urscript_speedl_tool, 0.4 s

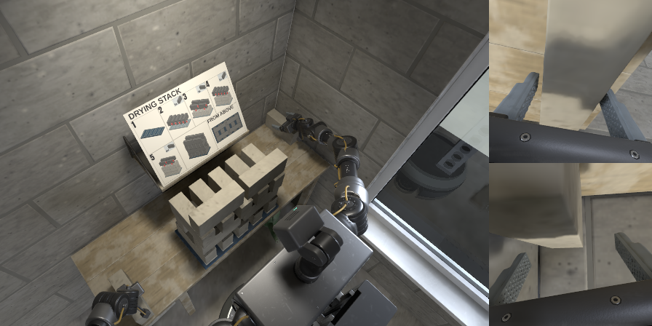R 273 1270 1150, -51 53 68, -72 17 -67, 102. L -379 1297 248, -27 92 29, -74 0 -67, 74. Base. Camera 2068, 5 83 56, 100 -5 0

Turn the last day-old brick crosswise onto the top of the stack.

speedl(in_tool([0.029, 0.006, 0.019, 0.00, 0.00, 0.00]), a=5) # right
rq_move(19) # right
speedl(in_tool([0.006, 0.000, 0.011, 0.00, 0.00, 0.00]), a=5) # left
rq_move(84) # left
set_base([0.000, 0.000, 0.000])
